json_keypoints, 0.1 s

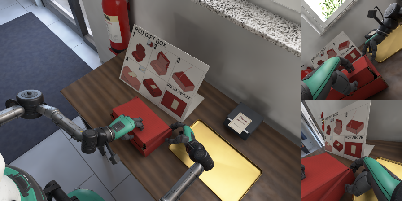R 593 -172 44, -23 74 -64, 96 29 0, 43, tips 15 17 125, 24 74 125, 6 77 125, -10 40 66, -21 39 60. L 484 -75 106, 38 -6 -92, -92 13 -38, 32, tips 15 -24 124, 23 -71 125, 7 -72 124, -10 -40 60, -22 -40 55. Base. Camera 219 -409 925, 42 39 -82, 64 -77 -3
{"right": {"points": [619.6, -260.0, 120.7, 562.4, -180.8, 44.2, 622.7, -162.5, 44.0], "thumb": [14.8, 17.3, 124.6], "index": [23.9, 74.0, 125.4], "middle": [6.2, 76.7, 125.1], "ring": [-9.8, 40.3, 66.4], "little": [-21.5, 39.0, 59.5]}, "left": {"points": [439.1, -67.9, 217.0, 460.3, -71.1, 96.1, 508.2, -78.0, 116.0], "thumb": [14.6, -24.2, 123.6], "index": [22.9, -70.8, 125.0], "middle": [6.5, -72.2, 124.0], "ring": [-9.7, -39.9, 60.2], "little": [-21.8, -39.5, 54.8]}, "base": [0.0, 0.0, 0.000]}

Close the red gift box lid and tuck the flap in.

{"right": {"points": [619.2, -259.7, 120.7, 562.3, -180.6, 44.2, 621.8, -162.3, 44.0], "thumb": [14.9, 17.5, 124.6], "index": [23.7, 72.2, 125.2], "middle": [6.2, 76.0, 125.0], "ring": [-10.6, 40.4, 66.0], "little": [-21.2, 39.1, 59.1]}, "left": {"points": [441.7, -68.7, 218.1, 456.2, -70.6, 95.9, 507.3, -78.0, 114.4], "thumb": [14.4, -23.1, 123.5], "index": [22.8, -71.9, 124.9], "middle": [6.5, -72.3, 123.6], "ring": [-9.9, -40.6, 59.5], "little": [-21.5, -39.5, 55.0]}}
